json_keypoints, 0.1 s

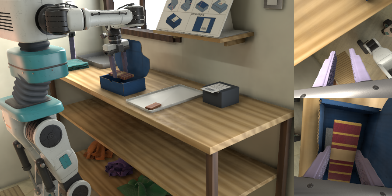R 462 -20 886, 8 0 -100, 100 -3 8, 57. L 347 246 966, -3 0 -100, -50 -87 1, 32. Base. Camera -541 -1432 1350, 60 73 -33, 75 -65 -6
{"right": {"points": [452.0, -19.7, 1006.0, 423.6, -18.7, 883.2, 500.5, -21.3, 889.7]}, "left": {"points": [350.6, 245.3, 1086.1, 334.1, 223.2, 966.4, 360.0, 268.3, 965.8]}, "base": [0.0, 0.0, 0.000]}

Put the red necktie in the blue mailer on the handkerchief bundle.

{"right": {"points": [453.2, -19.6, 973.0, 427.6, -18.5, 850.3, 500.4, -20.9, 856.8]}, "left": {"points": [350.3, 245.2, 1086.2, 333.8, 223.1, 966.6, 359.7, 268.1, 966.0]}, "base": [0.0, -0.1, 0.000]}
